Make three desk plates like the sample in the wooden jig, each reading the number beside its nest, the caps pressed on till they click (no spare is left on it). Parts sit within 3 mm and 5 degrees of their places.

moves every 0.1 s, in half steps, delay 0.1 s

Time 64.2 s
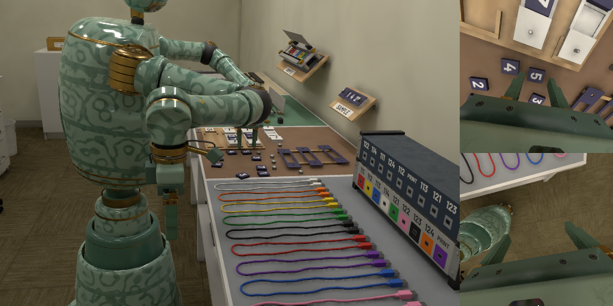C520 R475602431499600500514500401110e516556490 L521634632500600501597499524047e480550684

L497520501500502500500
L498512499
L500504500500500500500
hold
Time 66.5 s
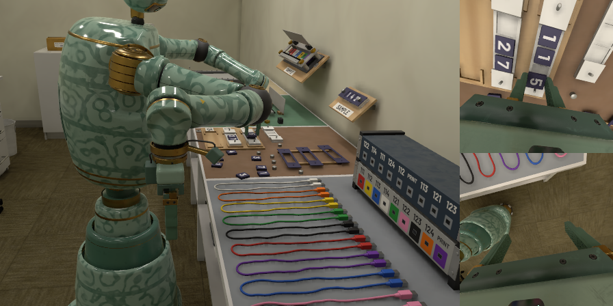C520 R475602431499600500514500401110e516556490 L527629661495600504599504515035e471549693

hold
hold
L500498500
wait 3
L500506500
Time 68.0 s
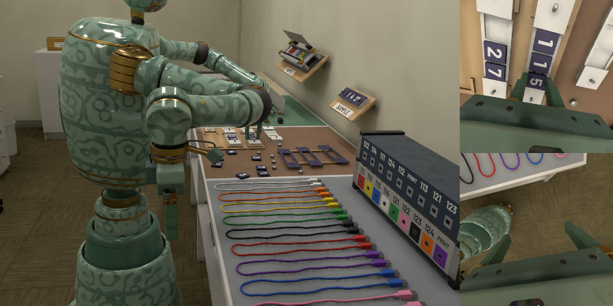C520 R475602431499600500515500401110e516556490 L528634663497600503599502514035e471552692

hold
hold
L498498499500500500510
L498498499501500498508
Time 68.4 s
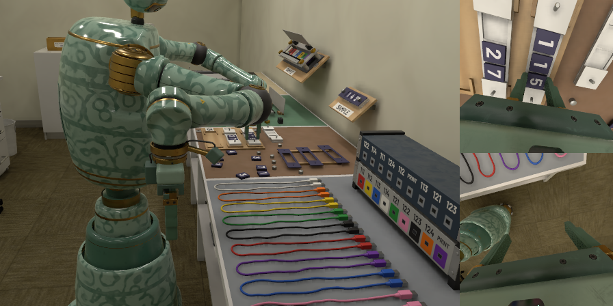C520 R475602431499600500514500401110e516556490 L528634663499600501599501514037e469552694

Le502492501
L500500500500500500500
hold
hold
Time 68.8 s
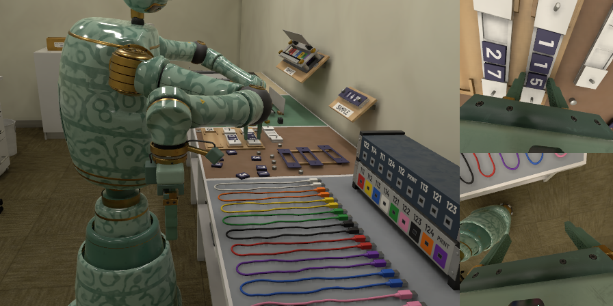C520 R475602431499600500515500401110e516556490 L528634663500600501599500514043e469551694

hold
L494478493
L490458481500502500504
L478454457500506500500
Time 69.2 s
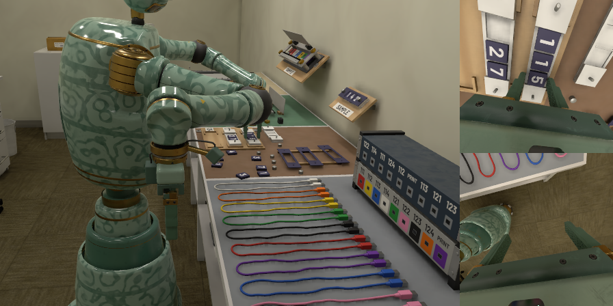C520 R475602431499600500514500401110e516556490 L527631662500600501599500514043e469551694

L465466431500510500500
L455482412500512500500
L450492401499512502500
L449498399499514502500
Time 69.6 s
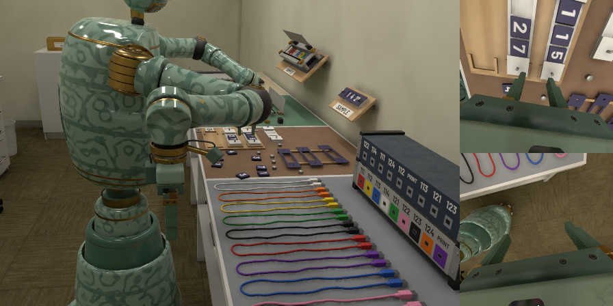C520 R475602431499600500514500401110e516556490 L519625646501600502600499507045e469547694

L449500399499514502500
L449500399500514500500
L448500401498514499500
L448502401497514501500
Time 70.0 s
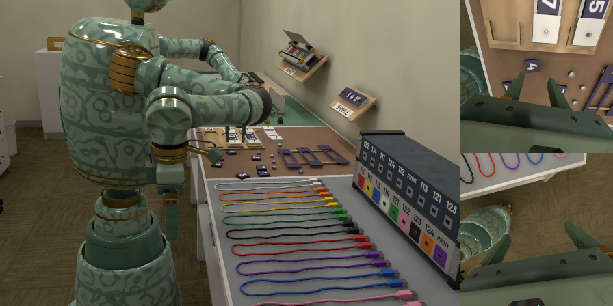C520 R475602431499600500514500401110e516556490 L508625625501600502600499496047e478547687

L450504401499512502500
L454508407500512500500
L457512417500512500500
L465516435497510501500
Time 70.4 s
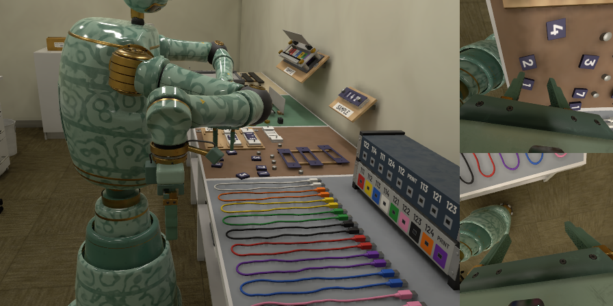C520 R475602430499600500514500401110e516556490 L498627604501600502599499487047e489549674

L477516455497506501500
L488510476
hold
hold
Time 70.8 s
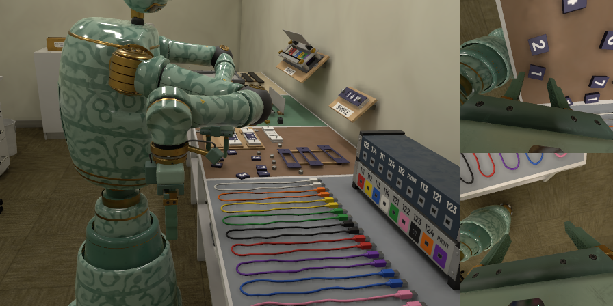C520 R475602431499600500515500401110e516556490 L494630596500600501599500483047e494552665

hold
hold
L500514500
L500528500
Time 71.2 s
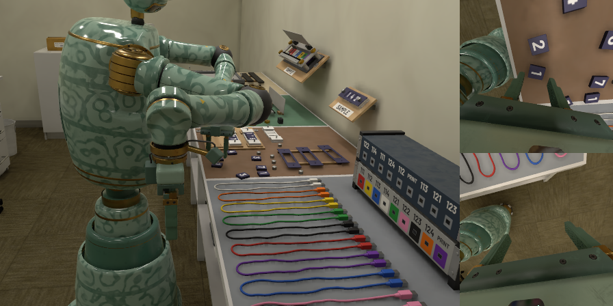C520 R475602431499600500514500401110e516556490 L494630596500600500599500483047e493552665

L497532501
L497530501
L498522499
L500512500
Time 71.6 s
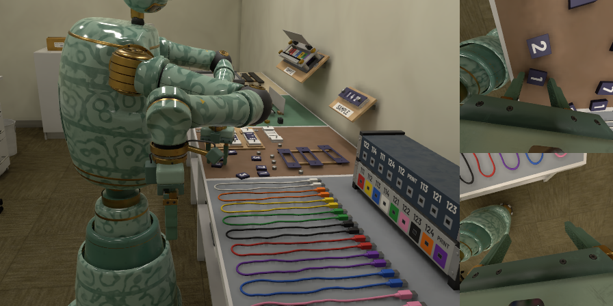C520 R475602431499600500514500401110e516556490 L494637596500600501599500483047e493557664

hold
hold
L498500499500502500480
hold
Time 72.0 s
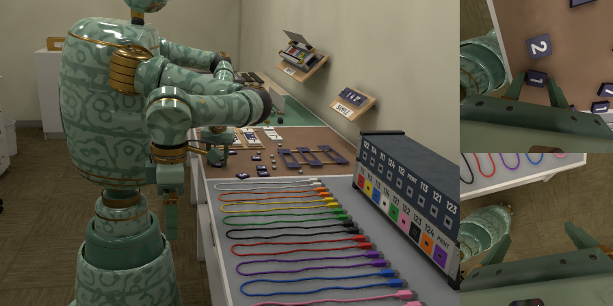C520 R475602431499600500514500401110e516556490 L494638596500600501599500483047e493558664

hold
hold
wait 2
L500476504
L501452513500498500500
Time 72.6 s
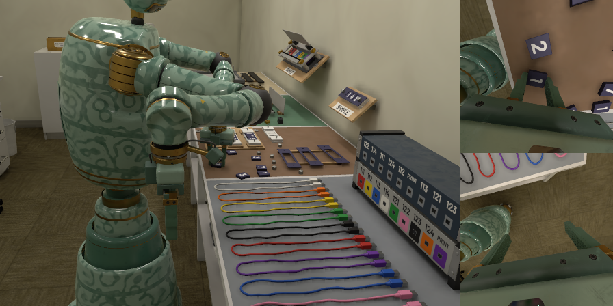C520 R475602431499600500514500401110e516556490 L494637596500600501598500482035e493558664

L503440536500494500500
L506444562499492502500
L511462588499490502500
L514482602499488502500
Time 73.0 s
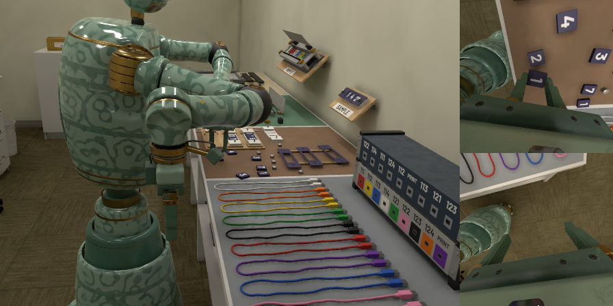C520 R475602430499600500514500401110e516556490 L495625606500600500599500487035e490549672

L514494608499488502500
L514498608499488502500
L514500608499488502500
L516500609499488502500
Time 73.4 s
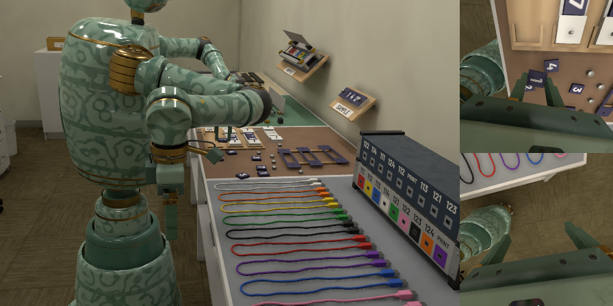C520 R475602431499600500514500401110e516556490 L498624629498600498600502496035e474547691

L516500609499488502500
L514500608500488500500
L514504608500488500500
L515508606499488502500
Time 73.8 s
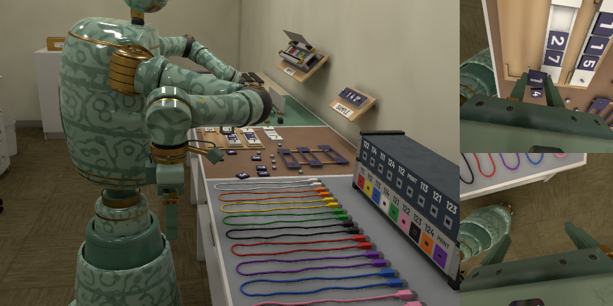C520 R475602431499600500515500401110e516556490 L502624652498600497600503504035e456546702

L515514600499488502500
L513518589500490500500
L508522567500492500500
L506522545502494501500e497498501
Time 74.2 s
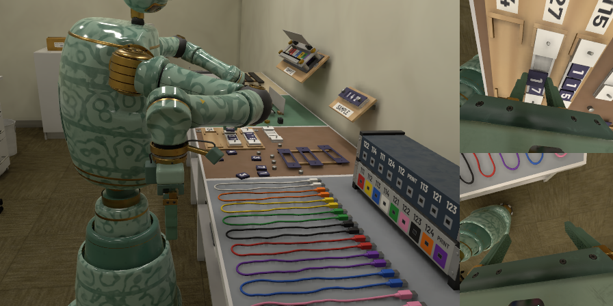C520 R475602431499600500514500401110e516556490 L505628672496600495599504512035e447547705

L504514523e503498499
L502504507
hold
hold
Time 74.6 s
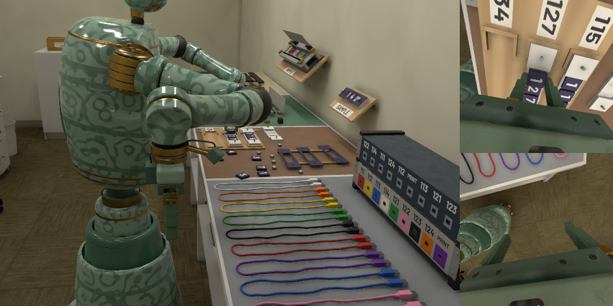C520 R475602431499600500514500401110e516556490 L505631677496600496599504514035e446547705

hold
L498502499
L496504499
L496508499
L498510499
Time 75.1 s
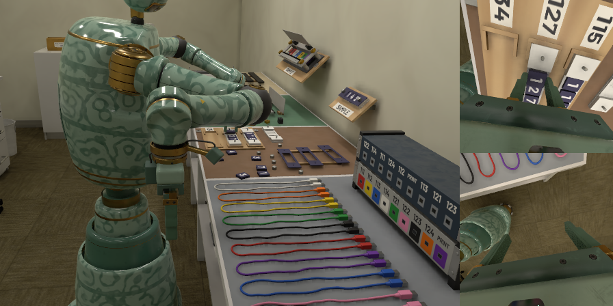C520 R475602431499600500515500401110e516556490 L505631677496600496599504514035e446548705

L500510500
L500508500
L502506501
L501504503
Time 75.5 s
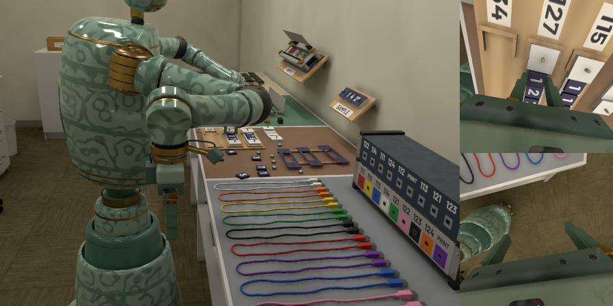C520 R475602431499600500515500401110e516556490 L505634677496600496599504514035e447548705

L499504502505500498500
L498504499511500494500
hold
hold
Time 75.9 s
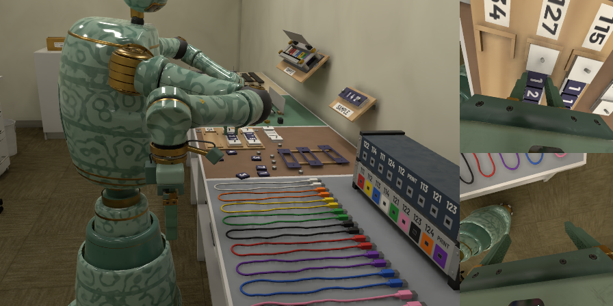C520 R475602431499600500514500401110e516556490 L505634677499600501599501514035e447549705

hold
L500500500500500500510
L500500500500500500508
hold
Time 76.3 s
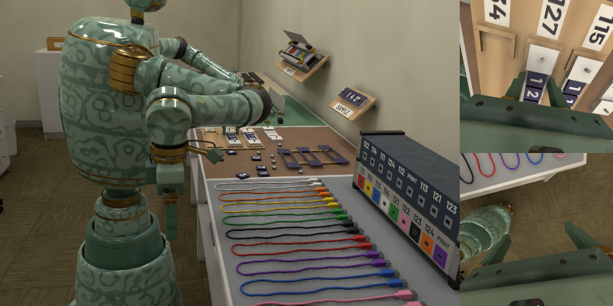C520 R475602431499600500515500401110e516556490 L505635677499600501599501514045e447549705

hold
hold
hold
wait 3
L498474499
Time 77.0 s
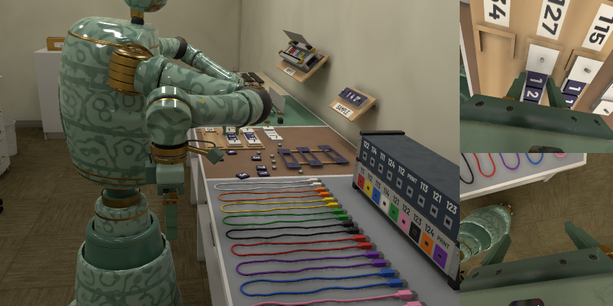C520 R475602431499600500514500401110e516556490 L505635677499600501599501514043e447549705

L497450501
L499444502
L500452500
L500470500
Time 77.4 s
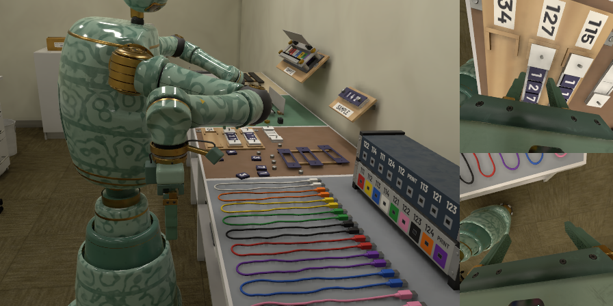C520 R475602431499600500514500401110e516556490 L505627677499600501599501514043e444546706

hold
hold
hold
B501500497
B504500487
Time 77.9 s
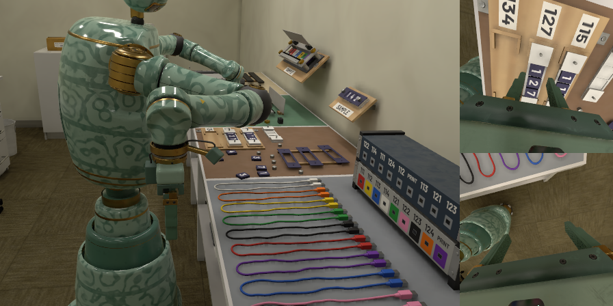C520 R475602431499600500514500401110e516556490 L505623677499600501599501514043e444545706

B507499472
B511498458
B514498447
B517498437
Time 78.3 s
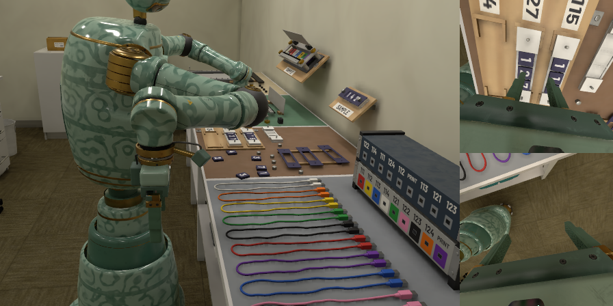C520 R467602427499600500507500400110e513556482 L516623670499600501600501507043e457545704

B519497430
B520496427
B519496427
B518497429
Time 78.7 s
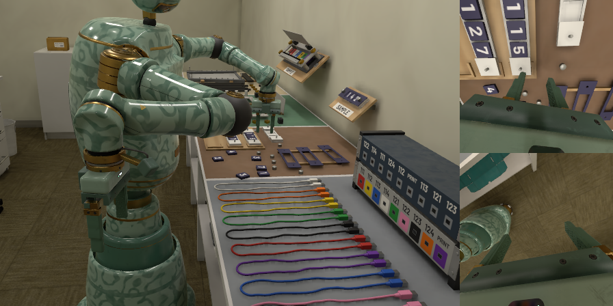C520 R446602419499600500487500401110e501556464 L542623647499600501599501487043e491545692

B517498434
B515498444
B512498456
B509499469
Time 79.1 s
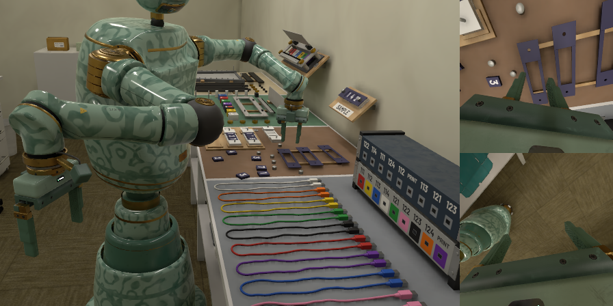C520 R423602415499600500468500405110e487556449 L563623620499600501595501468043e521545674

L497498501 B505499483
hold
hold
hold
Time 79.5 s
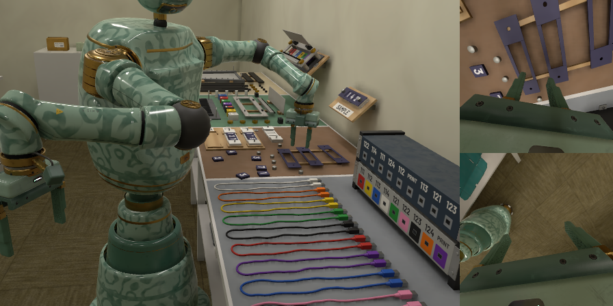C520 R417602414500600500462500407110e482556445 L568623611499600501593501462043e530545667

hold
hold
L516502504500492500516
L533504508500484500500
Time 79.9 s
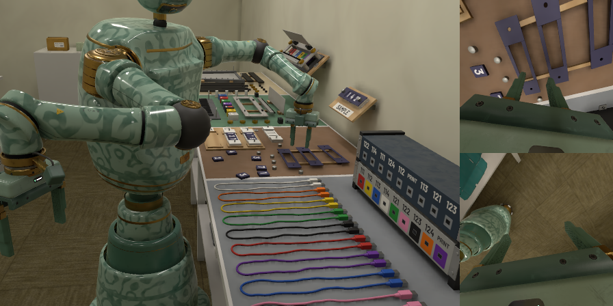C520 R417602414499600500462500407110e482556445 L568623611500600501593501463044e530545668

L551506511500478500500
L564508512500474500500
L572508515499470497500
L575508516499468497500
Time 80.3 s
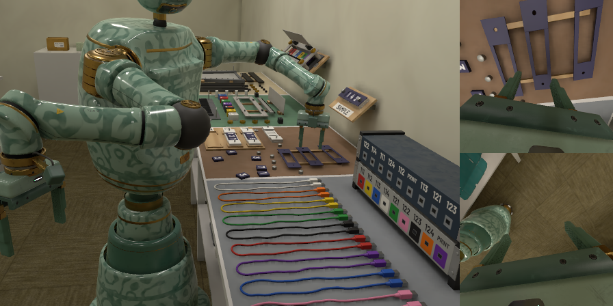C520 R417602415499600500462500407110e482556445 L580625614499600501598501480059e533546664

L577506517501466498500
L577504517501466498500
L573506515501468498500
L563508514501472498500
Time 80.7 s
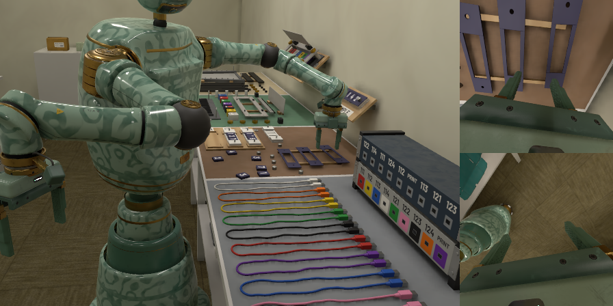C520 R417602414499600500462500407110e482556445 L596626617499600501600501504059e539548656

L550510511501476498500
L536508507499484497500
L520504503499492497500
hold
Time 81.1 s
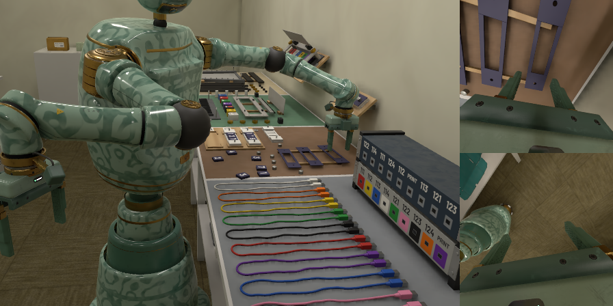C520 R417602414499600500462500407110e482556445 L606628619500600500598500519059e543550648

hold
hold
hold
L499514504502498501500
L499530504
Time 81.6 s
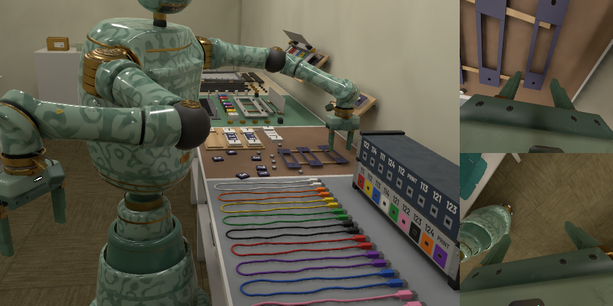C520 R417602415499600500462500407110e482556445 L606628619500600500598500519059e544550647

L499536504e504512489
L499532502
L499520502
L498512499
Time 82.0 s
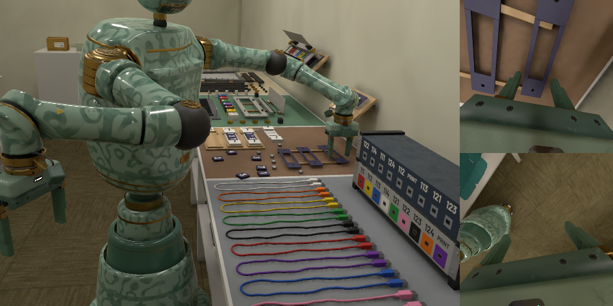C520 R417602415499600500462500407110e482556445 L606635620500600501598500520059e544553645

hold
L500502500
L499500502500500500480
hold
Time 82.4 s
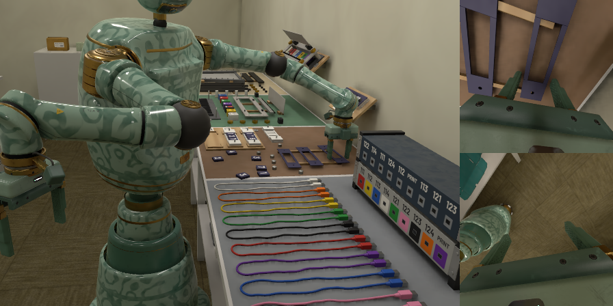C520 R417602415499600500462500407110e482556445 L606637620500600501598500520059e544554645

hold
hold
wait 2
L493476497
L482454495500504500500
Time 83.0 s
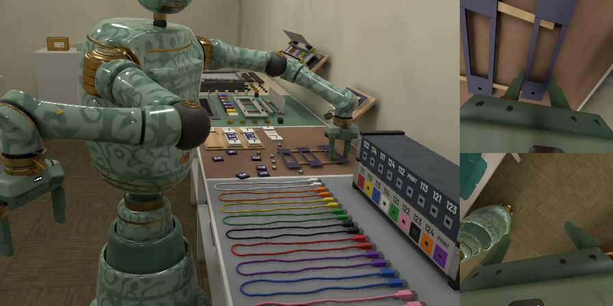C520 R417602415499600500462500407110e482556445 L606637620500600501598500520047e544554645

L454448491500512500500
L426456486500522500500
L403472480499528502500
L392488475499530502500
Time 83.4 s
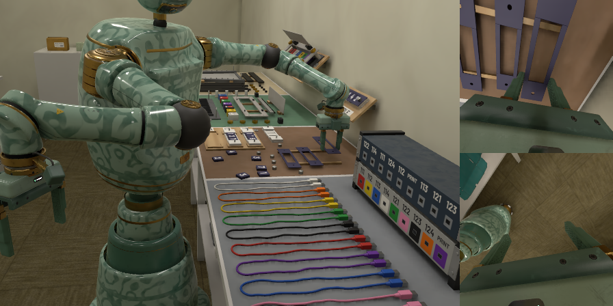C520 R417602415499600500462500407110e482556445 L595627617501600501600499509047e540548655

L385498475499530502500
L385500477499530502500e465492540
L385500475500530504500
L387498476500530504500
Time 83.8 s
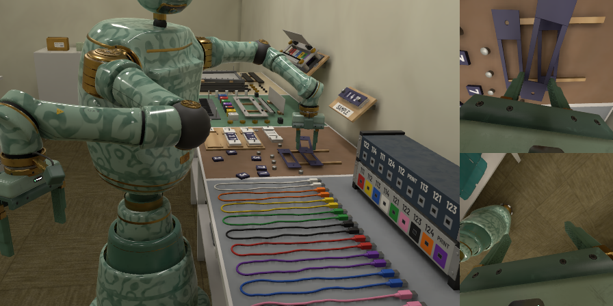C520 R417602415499600500462500407110e482556445 L571626612501600501599499487047e531546666

L393494478499530502500
L403490480499526502500
L423490483499520502500
L444492489501516503500
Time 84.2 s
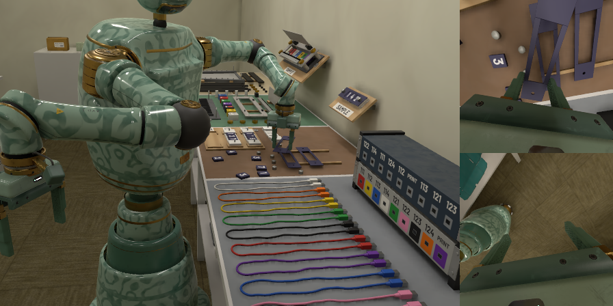C520 R417602415499600500462500407110e482556445 L550624608501600501595499468047e526546671

L471496493
hold
hold
hold
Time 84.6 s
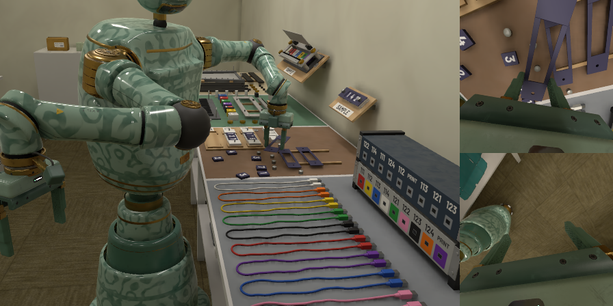C520 R417602415499600500462500407110e482556445 L545623606500600501593500463047e525546672

B500500503
B500500513
L499500502 B500500528
B500500542
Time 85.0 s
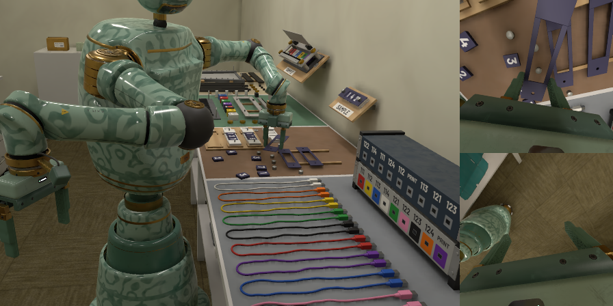C520 R420602414500600500465500406110e484556445 L543623609500600501594501465047e524546673

B500500554
B500500563
B500500570
B500500573
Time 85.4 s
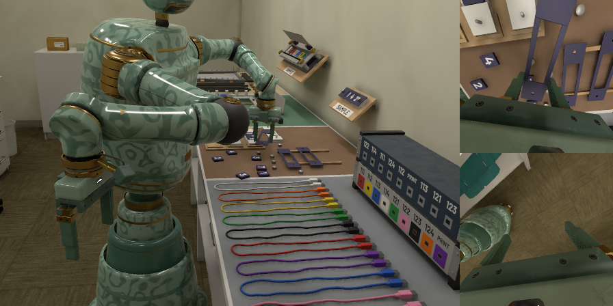C520 R446602414499600500481500402110e501556454 L534624627500600501598501481047e506546686

B501500574
B501500571
B500500565
B500501556
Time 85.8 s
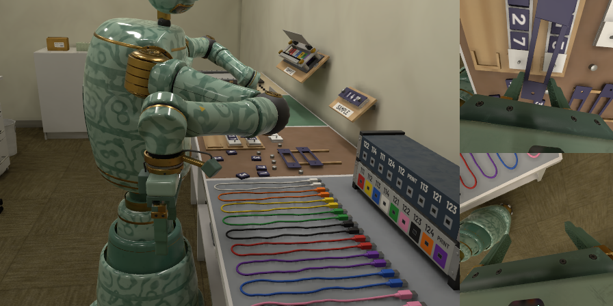C520 R478602420499600500502500400110e524556471 L519624647499600501600500503047e478546698

B500501545
B500500532
B500500517
hold
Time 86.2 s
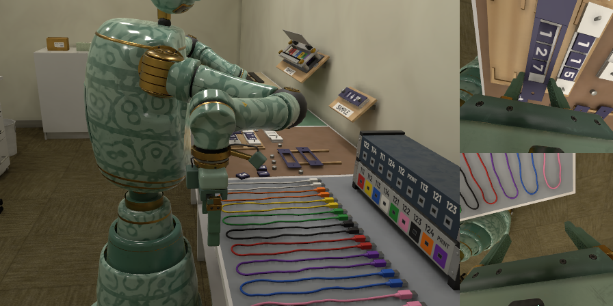C520 R495602426499600500514500401110e535556485 L508624657499600501599500515047e458546703

hold
hold
hold
L503516499
